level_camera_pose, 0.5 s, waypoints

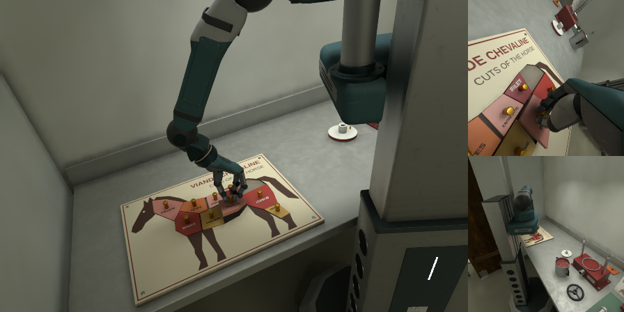R -92 580 639, -8 96 -25, 94 16 31, 5, tips 15 35 124, 24 53 125, 7 58 124. Base. Camera 637, -8 57 82, 99 14 0
R477645410492596475594516531005t500500500i500500500m500500500 B500500500

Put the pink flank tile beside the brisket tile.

R477648410492596474594516531002t500502499i500499499m500497499
